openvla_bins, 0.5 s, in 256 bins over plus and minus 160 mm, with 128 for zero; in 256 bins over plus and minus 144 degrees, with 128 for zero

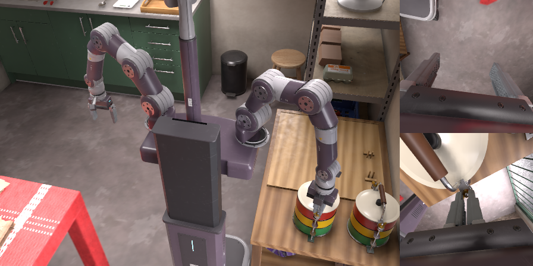R 444 288 1432, 6 75 66, 83 33 -46, 10. L -449 -71 1809, 5 74 67, -96 -15 24, 94. Base. Camera 1396, -5 -74 -67

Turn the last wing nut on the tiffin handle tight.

128 128 129 125 85 90 27 128 128 128 128 128 128 255 128 128 128
